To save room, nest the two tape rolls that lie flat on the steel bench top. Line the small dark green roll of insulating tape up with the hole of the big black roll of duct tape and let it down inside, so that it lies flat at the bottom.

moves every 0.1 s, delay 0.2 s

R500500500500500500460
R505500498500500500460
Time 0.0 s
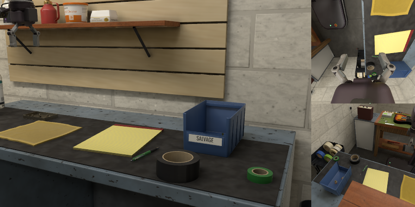C512 R408505484500600500544500590070e394456463

R513500496500500500460
R525500493500500500460
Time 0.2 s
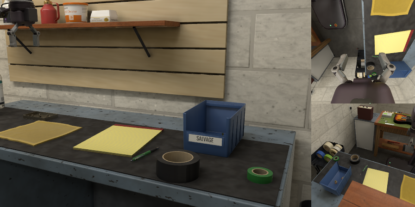C512 R409505483500600500544500590062e395456463

R536500490500500500460
R545500487500500500460
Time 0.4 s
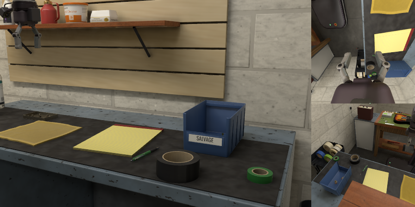C512 R413505482500600500544500590044e399456462

R550500486500500500470
R552500485
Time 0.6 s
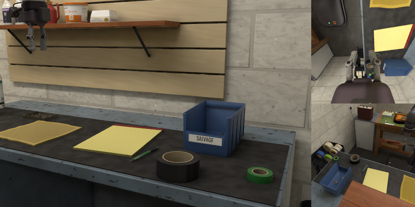C512 R423505479500600500544500590015e407456460

R552500485
R552500485
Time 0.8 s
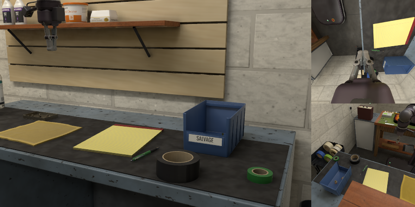C512 R434505476500600500544500590000e418456458

R552500485
R552500485
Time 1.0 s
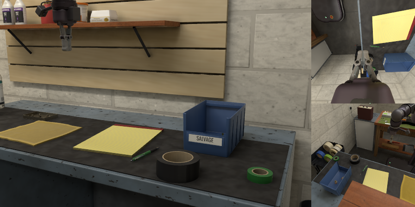C512 R446505473500600500544500590000e428456456

R552500485
R551500485
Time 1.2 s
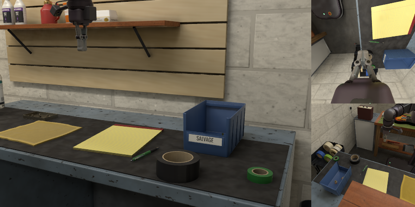C512 R457505470500600500544500590000e438456454

R552500485
R552500485
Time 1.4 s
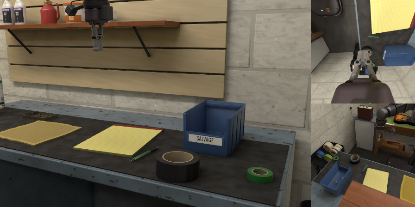C512 R468505467500600500544500590000e449456452

R552500485
R551500485
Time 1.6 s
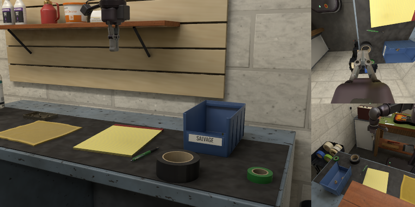C512 R480505464500600500544500590000e460456450

R551500485
R552500485
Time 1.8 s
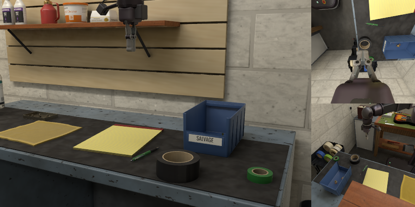C512 R491505460500600500544500590000e470456448

R552500486
R552500486
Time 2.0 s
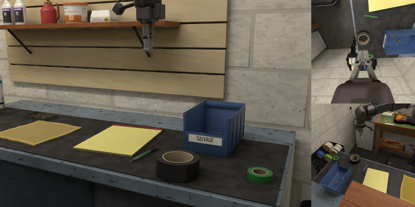C512 R503505457500600500544500590000e481456446

R551500485
R551500485
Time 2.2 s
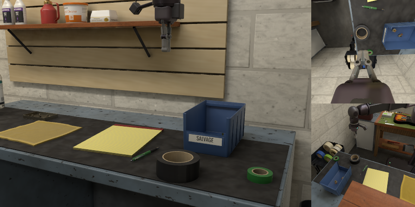C512 R517505454500600500544500590000e492456444

R552500485
R552500485
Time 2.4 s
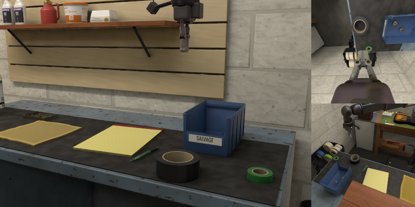C512 R528505450500600500544500590000e503456441

R552500485
R551500485
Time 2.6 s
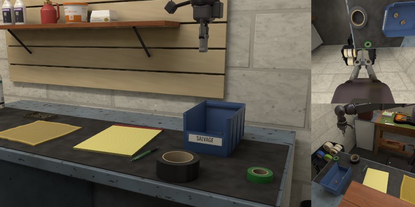C512 R537505448500600500544500590000e514456439

R551500485
R548500486
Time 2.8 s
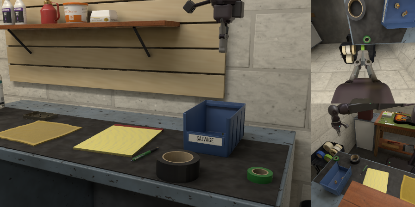C512 R548505445500600500544500590000e525456436

R542500488
R531500491
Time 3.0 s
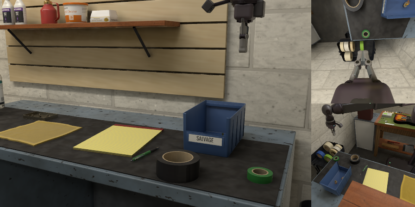C512 R559505442500600500544500590000e536456434

R521500494
R512499497
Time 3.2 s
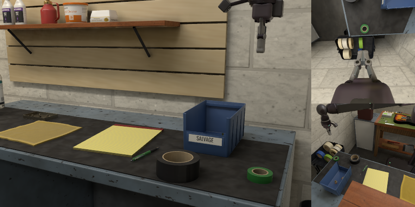C512 R567505440500600500544500590000e543456432

R505500498
R501500499
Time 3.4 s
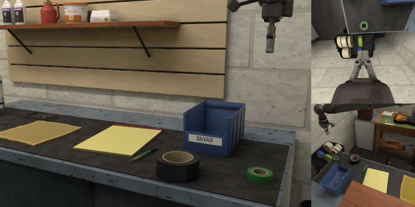C512 R570505439500600500544500590000e546456431

hold
R500500500
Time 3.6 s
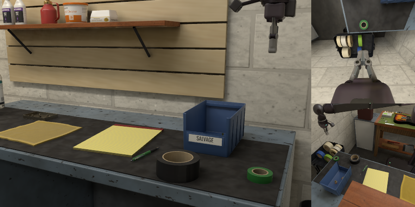C512 R570505439500600500544500590000e547456431

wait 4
R500502500
R500507500e500507500
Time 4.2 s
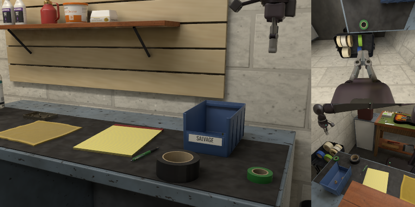C512 R570505439500600500544500590000e547456431

R500512500e500512500
R500516500e500516500
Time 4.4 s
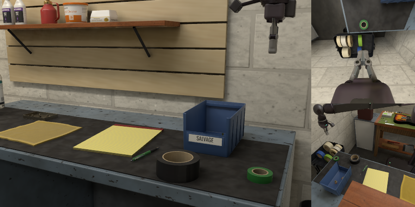C512 R570507439500600500544500590000e547457431

R500519500e500519500
R500523500e500521500
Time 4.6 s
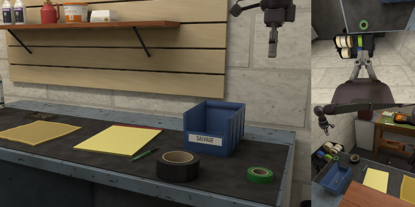C512 R570509439500600500544500590000e547461431

R500526500e500522500
R500529500e500522500
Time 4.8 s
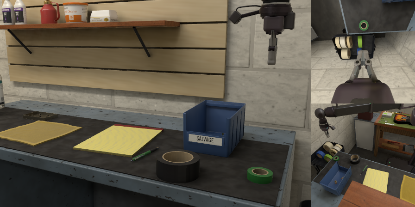C512 R570514439500600500544500590000e547465431

R500528500e500522500
R500528500e500522500
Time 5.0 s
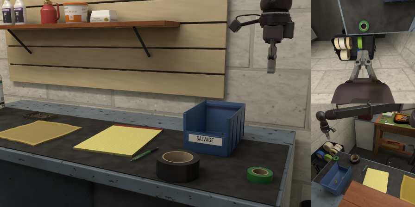C512 R570519439500600500544500590000e547470431

R500528500e500522500
R500529500e500522500
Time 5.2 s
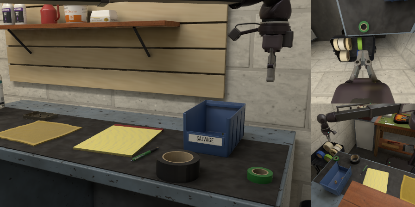C512 R570525439500600500544500590000e547475431

R500529500e500522500
R500529500e500522500
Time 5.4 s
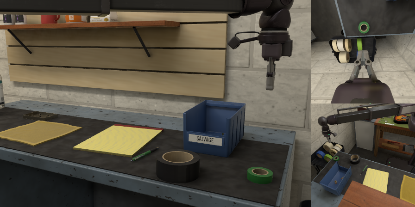C512 R570529439500600500544500590000e547480431

R500529500e500522500
R500529500e500522499
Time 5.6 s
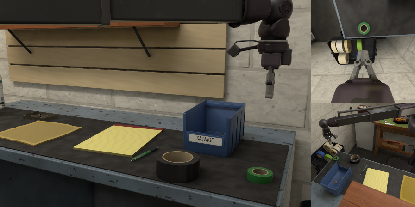C512 R570534439500600500544500590000e547485431

R500529500e500522499
R500528500e500522499
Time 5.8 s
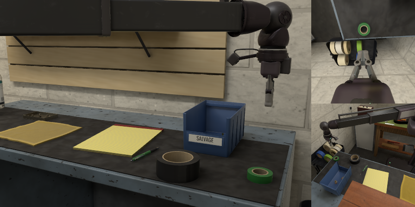C512 R570539439500600500544500590000e547490431

R500528500e500522499
R500528500e500522499
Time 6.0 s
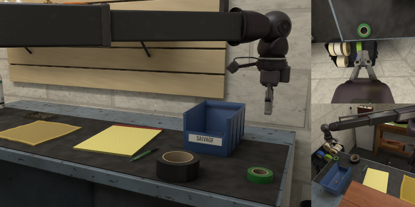C512 R570545439500600500544500590000e547495431

R500529500e500522500
R500529500e500522500
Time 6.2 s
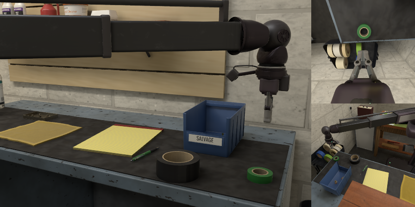C512 R570549439500600500544500590000e547500431

R500529500e500522499
R500528500e500522499
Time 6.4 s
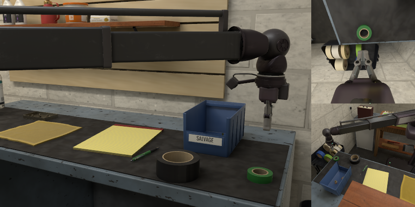C512 R570554439500600500544500590000e547505431

R500528500e500522499
R500528500e500522499
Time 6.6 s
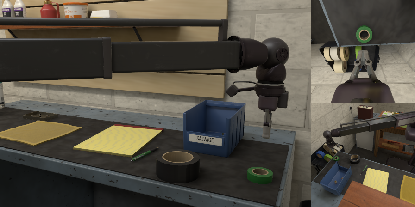C512 R570559439500600500544500590000e547510431

R500528500e500522499
R500526500e500522499
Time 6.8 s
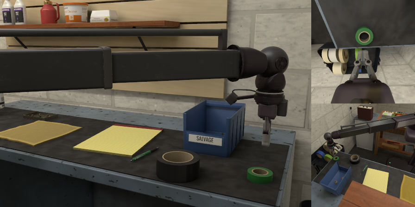C512 R570565439500600500544500590000e547515431

R500522500e500522499
R500516500e500516499
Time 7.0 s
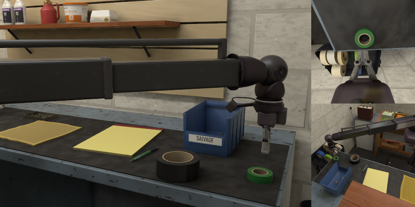C512 R570569439500600500544500590000e547520431

R500508500e500509499
R500502499
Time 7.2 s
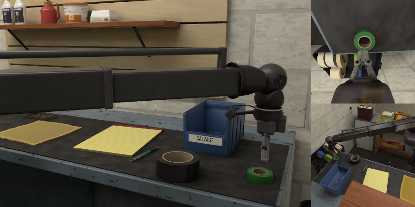C512 R570574439500600500544500590000e547524431

hold
hold
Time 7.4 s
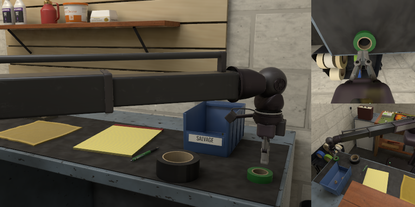C512 R570574439500600500544500590000e547525431

hold
R497500504
R494500508
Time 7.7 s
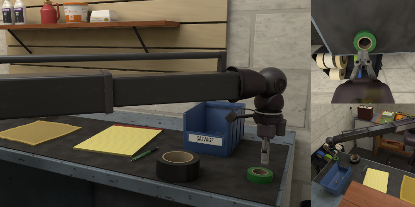C512 R570574439500600500544500590000e547525431

R495500506
hold
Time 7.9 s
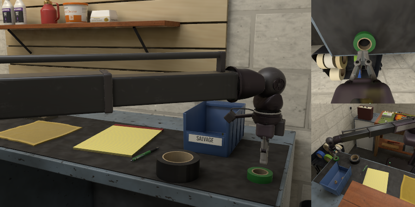C512 R569574440500600500544500590000e545525433

R500500500
hold
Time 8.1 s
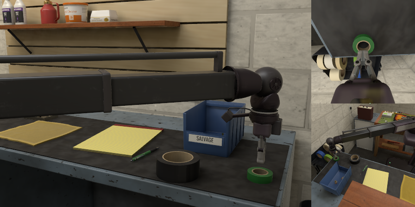C512 R568574441500600500544500590000e545525433

hold
R500505500e500505500
R500514500e500514500
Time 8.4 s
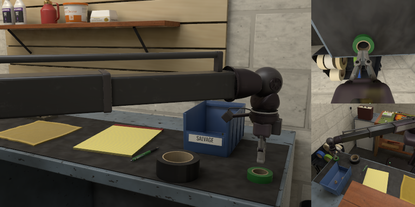C512 R568574441500600500544500590000e545525433

R500521500e500520500
R500523500e500522500
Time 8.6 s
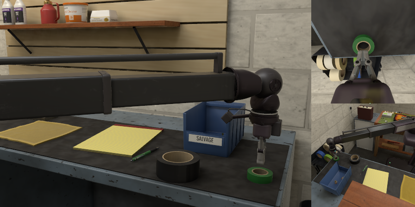C512 R568576441500600500544500590000e545528433

R500519500e500519500
R500510500e500511500
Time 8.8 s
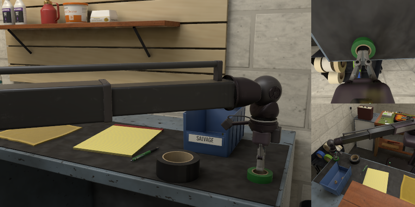C512 R568582441500600500544500590000e545533433

hold
hold
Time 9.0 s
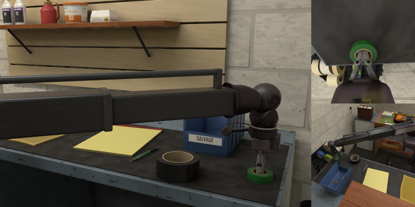C512 R568584441500600500544500590000e545535433

R500499500500500500515
hold
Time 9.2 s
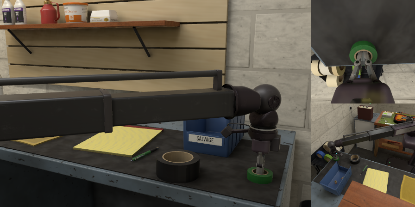C512 R568584441500600500544500590000e545535433

hold
hold
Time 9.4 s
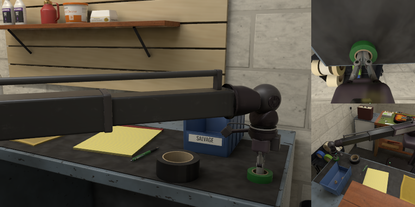C512 R568584441500600500544500590007e545535433

hold
hold
